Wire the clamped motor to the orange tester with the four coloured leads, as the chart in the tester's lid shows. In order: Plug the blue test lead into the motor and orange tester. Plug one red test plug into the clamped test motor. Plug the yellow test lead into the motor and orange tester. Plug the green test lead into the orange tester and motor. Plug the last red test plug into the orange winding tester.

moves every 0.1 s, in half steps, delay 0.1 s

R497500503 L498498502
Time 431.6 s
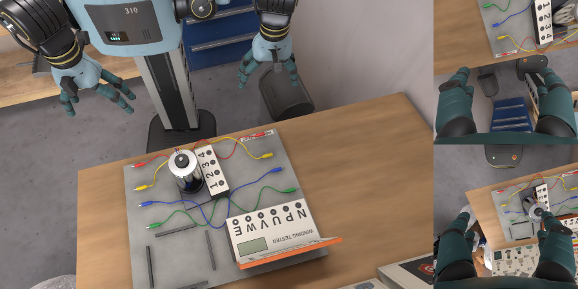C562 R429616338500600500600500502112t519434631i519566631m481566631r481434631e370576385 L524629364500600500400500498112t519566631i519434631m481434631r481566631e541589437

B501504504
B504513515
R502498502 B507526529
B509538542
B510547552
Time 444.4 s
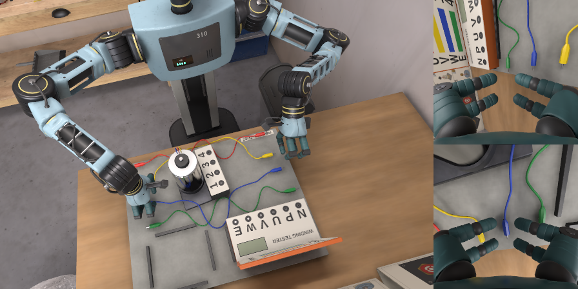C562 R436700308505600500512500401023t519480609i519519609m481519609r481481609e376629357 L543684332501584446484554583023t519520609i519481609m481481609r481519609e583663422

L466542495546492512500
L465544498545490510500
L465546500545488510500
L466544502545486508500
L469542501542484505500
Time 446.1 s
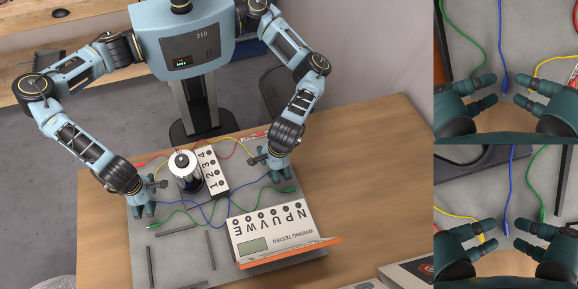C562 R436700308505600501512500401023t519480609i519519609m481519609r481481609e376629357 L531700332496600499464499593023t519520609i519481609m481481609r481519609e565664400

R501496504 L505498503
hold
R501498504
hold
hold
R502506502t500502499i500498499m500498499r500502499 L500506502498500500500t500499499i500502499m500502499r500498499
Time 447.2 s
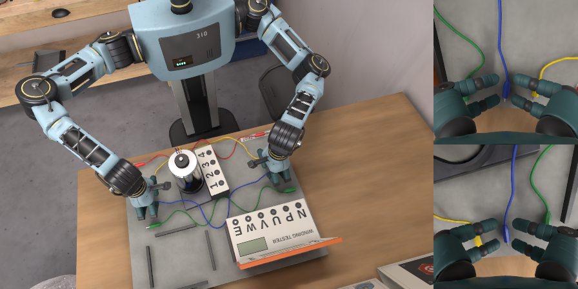C562 R437707308504600501514501401017t519483608i519516608m481516608r481484608e378632356 L532707331496600499465500594016t519517608i519484607m481484607r481516607e565666401

R500530502 L501530504
R500522502i500501501m500501501r500499501 L500522502498500500500
hold
R500504502
Lr500501501
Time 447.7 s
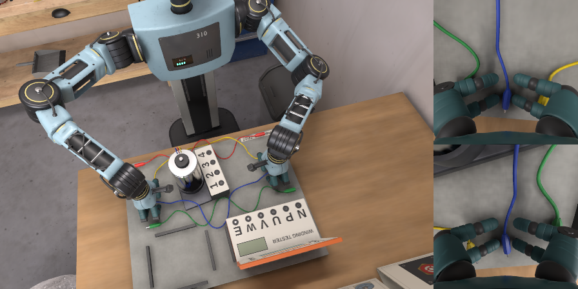C562 R437711308504600501514500401019t519483609i519518609m481518608r481483608e378633355 L532711331496600498466501594018t519518609i519483609m481483608r481517608e565668402

L500504502
Lm500499501
Rt500505500i500495500m500496501r500504501 Lt500495500i500505500m500504501r500496501
hold
Rt500505500i500495500m500496501r500504501 Lt500495500
Rt500505500i500495500m500496501r500504501 Lt500495500i500505500m500504500r500496500
Rt500505500i500495500m500496500r500504500 Lt500495501i500505501m500504501r500496501
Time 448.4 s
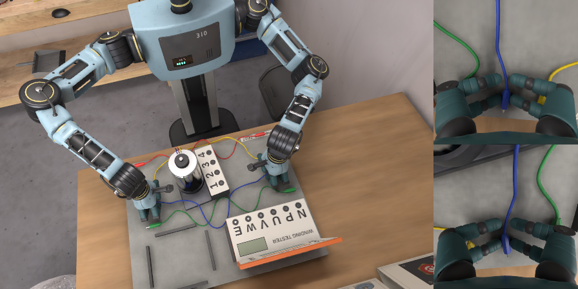C562 R437711308504600501514500401008t519489609i519512609m481514609r481486609e378633355 L532711331496600498466501594007t519512609i519488609m481486608r481513608e565668401

Rt500505500i500495500m500495500r500504500 Lt500495501m500502501r500500501
Rt500505500i500495500m500501500r500499500 Lt500495500i500505500m500499501r500501501
Rt500505500i500495500 Lt500499499i500501499m500501500r500499500
Rt500505500i500495500 Lt500496497i500506496m500507497r500493497
Rt500506499i500494499m500501501 Lt500492493i500513489m500514491r500486491
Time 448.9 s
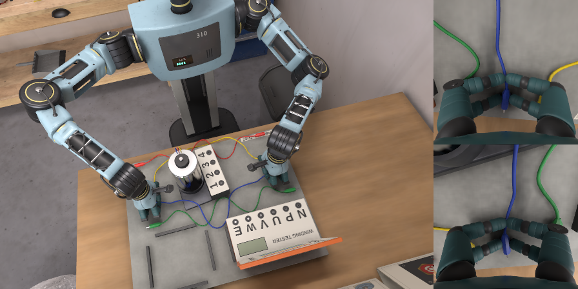C562 R437711308504600501514500401000t519494610i519508610m481513608r481487608e378633355 L532711331496600498466501594000t519507609i519492609m481487609r481513608e565668401

Rt500503497i500495496m500496498r500504498 Lt500488490i500518484m500519485r500481485
Rt500508493i500488490m500488493r500512493 Lt500489490
Rt500512488i500482482m500482486r500517486
Rt500513488i500481482m500483486r500517486
Rt500512489
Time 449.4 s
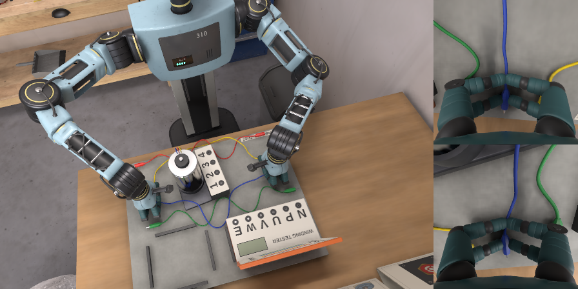C562 R437711308504600501514500401000t519495609i519507609m481511607r481489607e378633355 L532711331496600498466501594000t519506608i519494608m481489608r481511608e565668402

Rr500516487
hold
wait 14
R498494502 L500496502
R498484502500500498500 L500484502500500502500
R501464504500498492500e490488509 L500464502495498507500
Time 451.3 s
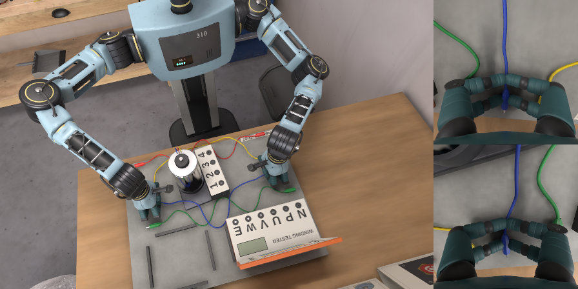C562 R436711308504600501514500401000t519495609i519507609m481511607r481489607e378633355 L532711331496600498466500594000t519506608i519494608m481489608r481511608e565668402

R503446503503498485500 L498446502491496514500
R508434500504500474500 L496432501483494526500
R517430494507500466500 L490430500479492535500
R535438482508500461500 L476434495476490540500
R556448469509500459500 L464440494476490540500e520510526
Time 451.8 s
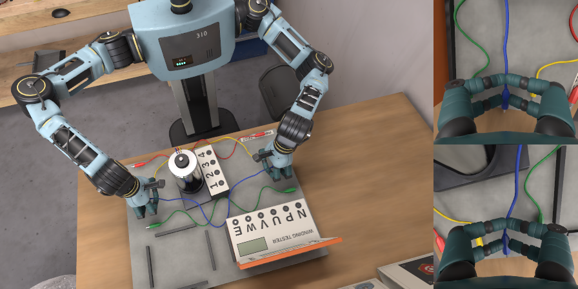C562 R440697307523597504515501401000t519495609i519507609m481511607r481489607e373632358 L530697331478596486461505592000t519506608i519494608m481489608r481511608e570668406

R577458458509500457500 L453446490476490540500e515512523
R589464451509500457500 L444452490477490542500
R595468450506502456500 L441456491475490543500
R598470453506502456500 L439460491475490543500
R600472463504504456500e557528471 L437464492475490543500
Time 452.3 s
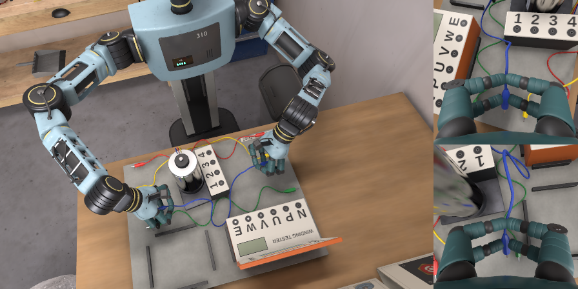C562 R459689297552585511515504401000t519495609i519507609m481511607r481489607e383636352 L518687327453582466452508587000t519506608i519494608m481489608r481510608e572672410

R602474473504504456500e556524475 L435468492475488543500
R607476482504506456500e549532481 L435472492475488543500
R608478488504506456500e549546481 L435474492473490543500
R609478492502508454500e545560484 L432480491473490543500e489534517
R609478494502508454500e546564487 L434484490473490543500e474556522
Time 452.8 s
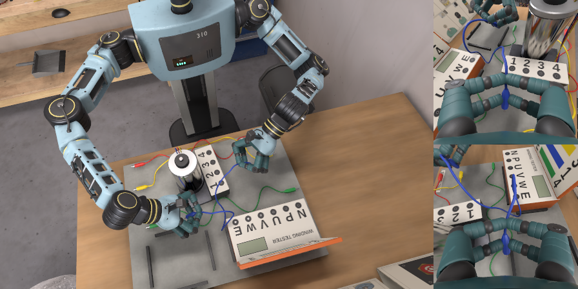C562 R482683293576564513513504401000t519495609i519507609m481511607r481489607e394644348 L503680325435556449443508581000t519506608i519494608m481489608r481510608e571680415

R608478496502508454500e548570493 L438492487475490543500
R604478499502508454500e552568494 L443496484475490543500
R597482501502508454500e551572501 L452504478475488543500
R587488503502510454500e548572503 L459508474472488541500
R575498504500510453500e545580510 L470512478474488541500
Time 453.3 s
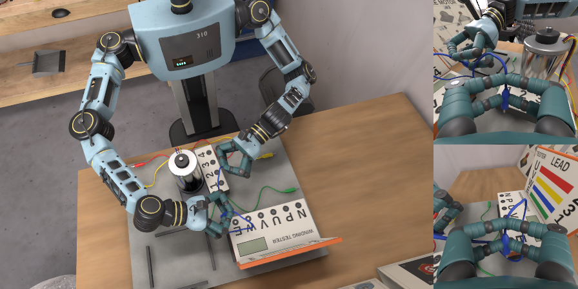C562 R504679292593536510509502400000t519495609i519507609m481511607r481489607e405658347 L492678320427524436435504576000t519506608i519494608m481489608r481510608e562693420

R561506505500510453500i500482483e543582517 L480514484476490538500
R542512503498508455500e540582524 L492512492480492531500
R525514503499508457500e537578527 L500508498486494522500
R511512502498508466500e528564524 L500504502492496512500
R503508503499506476500e519546520
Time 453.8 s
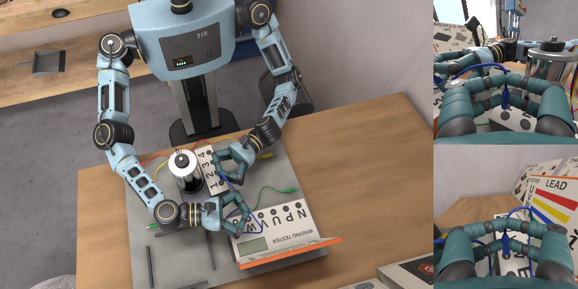C562 R513680292600505504504500400000t519495609i519507609m481511607r481489607e412673351 L489680317428500430430499572000t519506608i519494608m481489608r481510608e555701425

R498504502499504486500
hold
hold
hold
R505502503506500499500 L502504502504500501500
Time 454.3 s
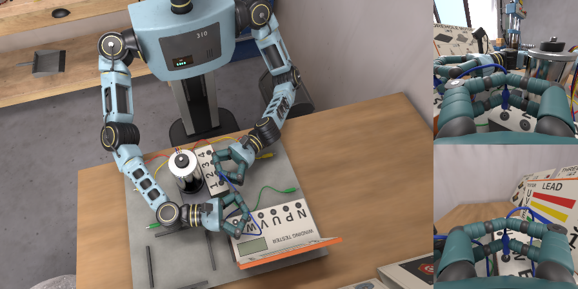C562 R513680292600499502502500400000t519495609i519507609m481511607r481489607e413677353 L489680317429499430430499571000t519506608i519494608m481489608r481510608e555701425

R509506502512500499500 L504508501509500504500
R511512502 L502514500509500504500
R511514504e524508505 L498516498
R509518504502500500500 L493518497
R509518504 L493518495
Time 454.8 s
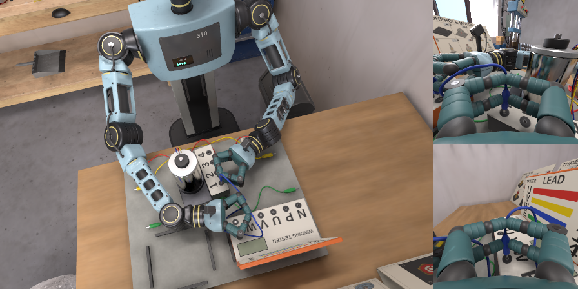C562 R515683292600499503503505400000t519495609i519507609m481511607r481489607e416678353 L489683317428501430430494571000t519506608i519494608m481489608r481510608e554702425

R505522503 L495520497
R501522504 L496522501
R501526504 L498526502
R502532502 L500530500
R502530502 L500528498
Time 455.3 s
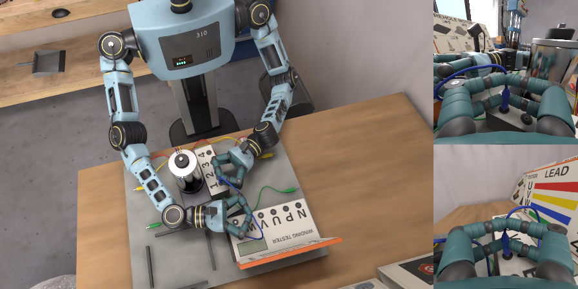C562 R516685292600498503503505400000t519495609i519507609m481511607r481489607e419678354 L489686317429500430430495571000t519506608i519494608m481489608r481510608e553703425

R504532501 L500528498502500500500
hold
hold
hold
R504514499501500506500
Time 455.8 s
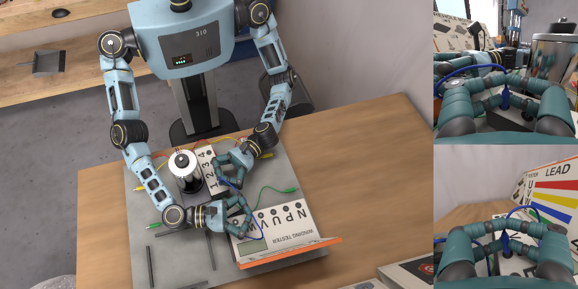C562 R516686292600499502502505400000t519495609i519507609m481511607r481489607e420678354 L489688317429501430430495571000t519506608i519494608m481489608r481510608e552703425

R502504498501500512500
R502502498500500510500
R502506498
R502520500 L498518498
R502534500
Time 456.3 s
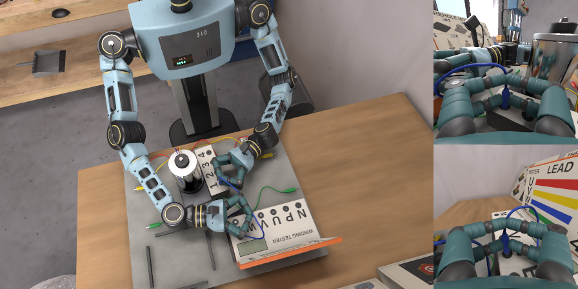C562 R516686292600505502502504400000t519495609i519507609m481511607r481489607e418677353 L489688317429501430430495571000t519506608i519494608m481489608r481510608e553703425

R502538500
hold
hold
hold
Rm500485488
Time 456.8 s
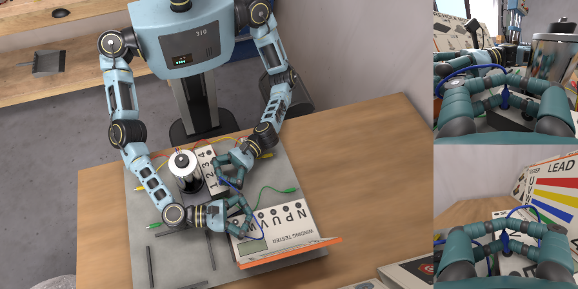C562 R516687292600505503502504400000t519495609i519507609m481510607r481489606e419677353 L489688317429501430430496571000t519506608i519494608m481489608r481510608e552703425

Rr500515488
hold
hold
R504508499501500506500
R504498501501500512500
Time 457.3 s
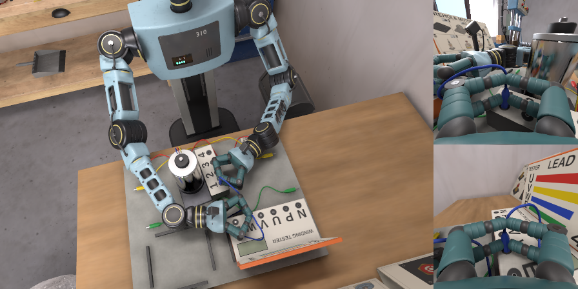C562 R515688292600506502502504400000t519495609i519507609m481510607r481490606e419677353 L489688317429501430430495571000t519506608i519494608m481489608r481510608e552703425

R504496501498500511500
R504498501
R504512501
R502524502
R502526502
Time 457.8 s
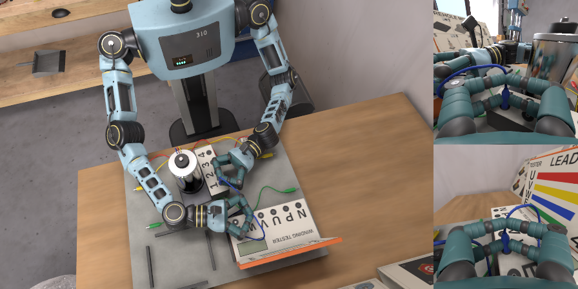C562 R516688292599510502502503400000t519495609i519507609m481511607r481490606e418677353 L489688317429501430430495571000t519506608i519494608m481489608r481510608e553703426

R502526502
hold
hold
R502510502 L498508498500500500500
R501500504i500482484r500515489 L500498500i500516485r500484486
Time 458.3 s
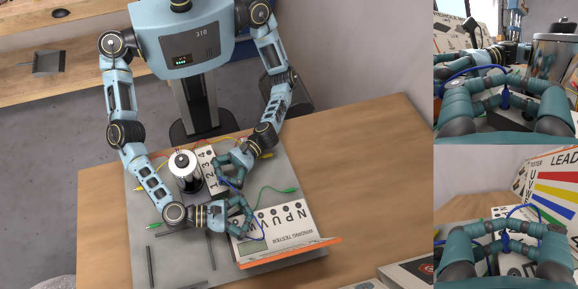C562 R516689292599511502502503400000t519495609i519507609m481511607r481490606e418676353 L489688317429501430430495571000t519506608i519494608m481489608r481510608e553703425

R501496504500500498500t500507492i500488489m500489492r500510493 L500496502t500494494i500510490m500513490r500489491
Rt500496497i500500496m500499498r500501499 Lt500504499i500499497m500503497r500499498
Rt500490499i500510500m500506502r500494502 Lt500511501i500490500m500495500r500506501
Rt500488501i500512501m500507503r500493503 Lt500512502i500488502m500493501r500507502
Ri500512503m500507503r500493503 Li500488503m500493501r500507502
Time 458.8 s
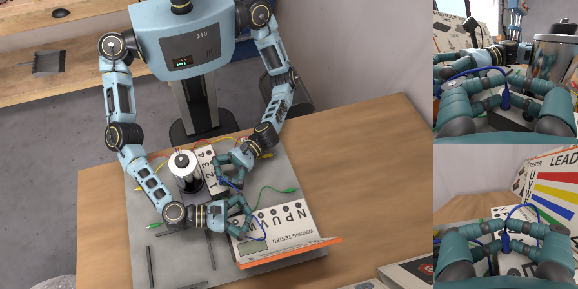C562 R516688292599511502502503400010t519487608i519513608m481515608r481485608e416677353 L489687316429501430430495571011t519515609i519487608m481485608r481515608e553703426

Ri500506501r500496502 Lt500503501i500494501m500496501r500504501
Ri500501500m500501500r500499500 Li500499500m500499500r500501500
hold
R495498503 L503498505
R486496503 L509496510
R472490502 L519494520
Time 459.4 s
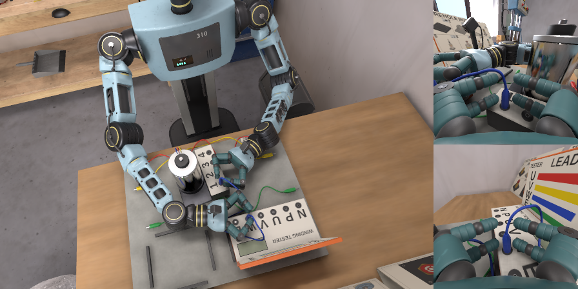C562 R515688292599510502502503400020t519482609i519518609m481518609r481482609e415678353 L490687317429501430430495571019t519518610i519482609m481482609r481518609e554703427

R459486501500500502500e462494496 L527490529
R448484504499498506500 L535488535
R439486503501496512500t500498500i500502500m500502500r500498500 L535486537500502500500t500502500i500498500m500499500r500501500
R425492505499492521500 L534482531498504500500
R413498505498488529500m500501500 L530482526498508500500
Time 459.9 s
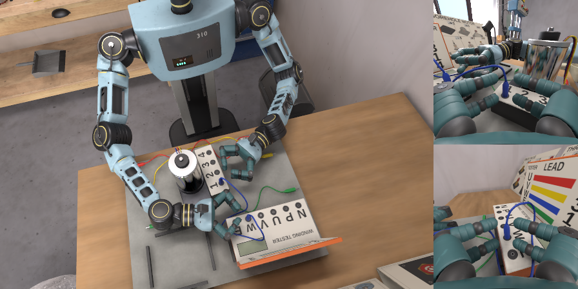C562 R504686292599517504503503400022t519481609i519519609m481519609r481481609e404675352 L497685324428501430430495571021t519519610i519481609m481481609r481519609e559702433

R399504508497486533500 L529480520500508500500m500499500
R391508508498486535500 L529478518500508500500
R386512512498486535500e441460501 L528476516500508500500
R384512512496486536500e443458503 L528476516500508500500
R385514518496486538500 L528478514500508500500
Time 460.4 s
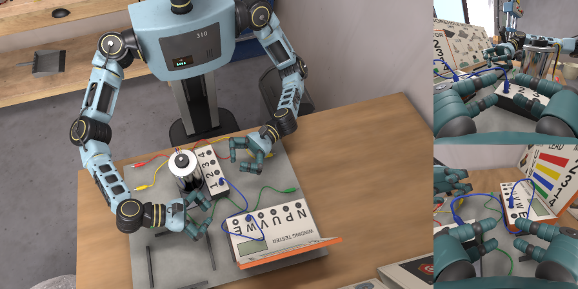C562 R481688294591541512512502401024t519480609i519520609m481519609r481480609e390668352 L503680328424501434435495575023t519520610i519480609m481480609r481519609e563700435

R387516526494486538500 L528480514500508500500
R390518537494486538500 L530480516498508500500
R394522547492486539500 L530482516498508500500
R398520558492486539500 L531484518500508500500
R407518568493488541500 L533484517500508500500
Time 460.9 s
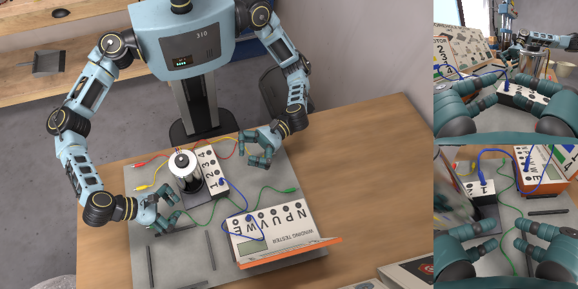C562 R457693301575564516520501402024t519480609i519520609m481519609r481480609e375662357 L509676331421501439439496579023t519520610i519480609m481480609r481519609e565698436

R416512581491488541500 L533484517500508500500
R427506592491488541500 L532486515500508500500
R435500601489488541500 L533488517500508500500
R440498608489488541500 L533490517500508500500
R443498609489490543500 L535494519500508500500
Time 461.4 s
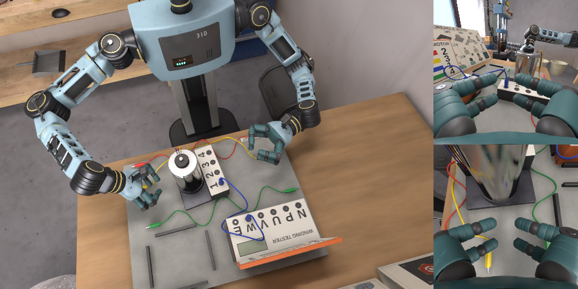C562 R440695320551585514527499404024t519480609i519520609m481519609r481480609e360655368 L516673334417501444444495583023t519520610i519480609m481480609r481519609e568697438

R443498609489490543500 L535496517500508500500
R445500603487492544500 L533496517500508500500
R449504592487492544500 L530496516500508500500
R463514570487492544500 L523496513
R474520547489492541500 L516496509498504500500
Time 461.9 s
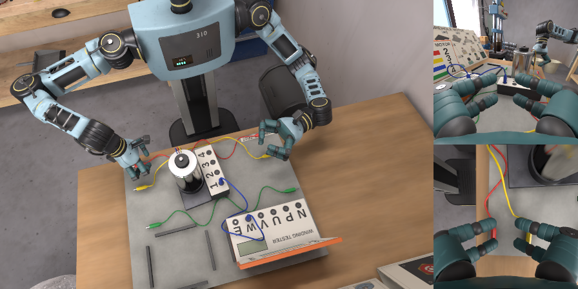C562 R428696340522597506532499405024t519480609i519520609m481519609r481480609e352649378 L523672338414501448448495586023t519520610i519480609m481480609r481519609e570695439

R487522523491494535500 L509498504
R494516510493496524500
R499510504497498513500
hold
hold
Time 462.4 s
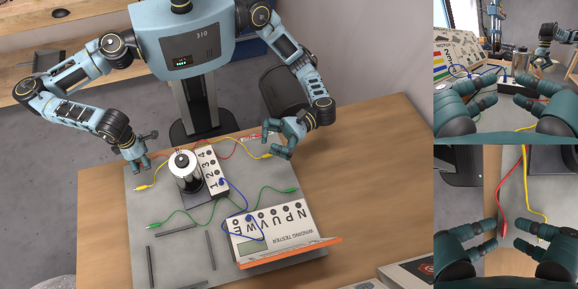C562 R426699343505600502535500406024t519480609i519520609m481519609r481480609e354651375 L524672338414501449449496586023t519520610i519480609m481480609r481519609e570695439

hold
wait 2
R498506502500498502500t500501500r500501500
R497516505500496502500t500502498i500497498m500496498r500503498
R495534505500494502500t500501500i500499500m500499500r500501500
R495546505500494500500t500502499i500497499m500497499r500503499
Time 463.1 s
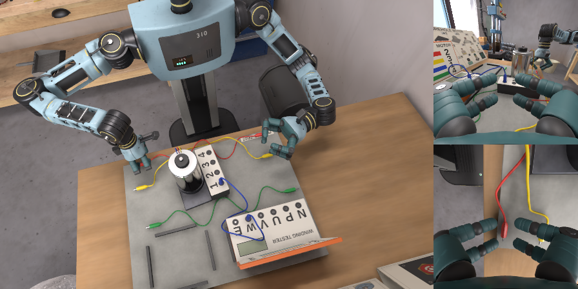C562 R426702343504600502537501407021t519482608i519518608m481518609r481482608e355652375 L524672338414501449449496586023t519520610i519480609m481480609r481519609e570695439

R495548505t500503499i500495498m500495498r500505498
R497542503t500500501i500500501m500500501r500500501
R498530502t500499501m500502501
R500522502t500499501e502498498
R500512502
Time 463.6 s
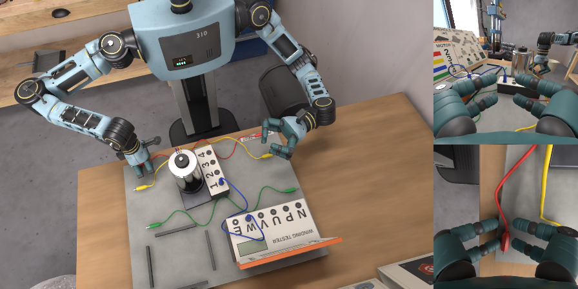C562 R425711343504600502539501408019t519482609i519518609m481517609r481483609e354653376 L524672338414501449449496586023t519520610i519480609m481480609r481519609e570695439

hold
hold
hold
Rt500505500i500495500m500496501r500504501
hold
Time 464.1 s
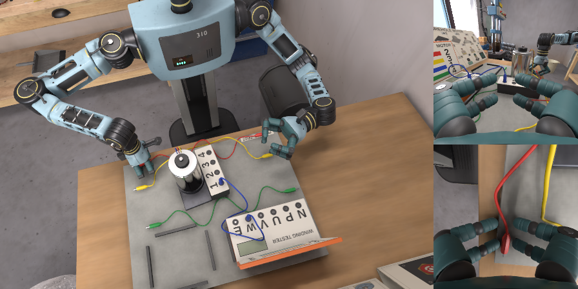C562 R425711343504600502539500408018t519483609i519517609m481517608r481483608e354652376 L524672338414501449449496586023t519520610i519480609m481480609r481519609e569695439

Rt500505500i500495500m500496501
Rt500505500i500495500m500496501r500504501
Rt500505500i500495500m500496501r500504501
Rt500505500i500495500m500496501r500502501
Rt500505500i500495500m500501500r500499500
